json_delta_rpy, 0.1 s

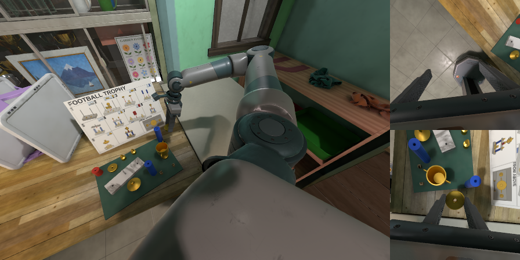R 488 -374 180, 14 22 -96, 84 -54 0, 48. L 410 365 396, 0 0 -100, 37 -93 0, 128. Base. Head -55 50. Camera 98 -64 713, 37 -53 -76, -82 -57 0

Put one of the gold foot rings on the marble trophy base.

{"right": {"position": {"x": -17.9, "y": -20.6, "z": 2.7}, "rotation": {"roll": 0.0, "pitch": 0.1, "yaw": -0.6}, "grip": 0.30}}
